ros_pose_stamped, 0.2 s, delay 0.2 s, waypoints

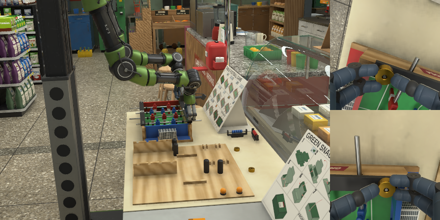R 497 -21 888, 1 -1 -100, 13 -99 1, 15, tips 0 -16 129, 12 15 130, -12 17 131. L 491 335 887, 0 1 -100, 26 -97 -1, 13, tips 0 16 128, 12 -17 131, -12 -11 129. Base. Camera 251 -1919 1559, 6 95 -31, 100 -8 -4
right_pose: {position: {x: 0.4969, y: -0.0215, z: 0.8882}, orientation: {x: 0.998, y: 0.065, z: 0.003, w: 0.003}}
right_gripper: {position: 0.0148}
right_thumb: {thumb_x: 0.0000, thumb_y: -0.0160, thumb_z: 0.1285}
right_index: {index_x: 0.0115, index_y: 0.0147, index_z: 0.1298}
right_middle: {middle_x: -0.0115, middle_y: 0.0171, middle_z: 0.1311}
left_pose: {position: {x: 0.4908, y: 0.3347, z: 0.8869}, orientation: {x: -0.991, y: -0.130, z: -0.002, w: 0.003}}
left_gripper: {position: 0.0130}
left_thumb: {thumb_x: 0.0000, thumb_y: 0.0160, thumb_z: 0.1283}
left_index: {index_x: 0.0115, index_y: -0.0171, index_z: 0.1309}
left_middle: {middle_x: -0.0115, middle_y: -0.0110, middle_z: 0.1288}
base: {forward: 0.0000, left: 0.0000, turn_left: 0.000}

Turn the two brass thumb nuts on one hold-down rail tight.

right_pose: {position: {x: 0.4952, y: -0.0219, z: 0.8887}, orientation: {x: 0.998, y: 0.063, z: 0.002, w: 0.000}}
right_gripper: {position: 0.0009}
right_thumb: {thumb_x: 0.0000, thumb_y: -0.0014, thumb_z: 0.1191}
right_index: {index_x: 0.0115, index_y: 0.0044, index_z: 0.1240}
right_middle: {middle_x: -0.0115, middle_y: 0.0001, middle_z: 0.1201}
left_pose: {position: {x: 0.4937, y: 0.3364, z: 0.8882}, orientation: {x: -1.000, y: 0.023, z: -0.002, w: 0.000}}
left_gripper: {position: 0.0012}
left_thumb: {thumb_x: 0.0000, thumb_y: 0.0001, thumb_z: 0.1181}
left_index: {index_x: 0.0115, index_y: -0.0002, index_z: 0.1208}
left_middle: {middle_x: -0.0115, middle_y: -0.0047, middle_z: 0.1258}
base: {forward: 0.0000, left: 0.0007, turn_left: 0.000}
